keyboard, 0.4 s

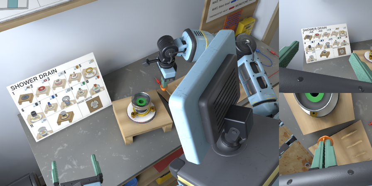R 103 826 764, 0 100 0, -26 1 97, 2. L -211 729 343, -36 7 93, 90 29 33, 110. Base. Camera 1910, -1 76 65, 100 1 0

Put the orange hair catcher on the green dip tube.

R> a82 f11 s24 q3 x2
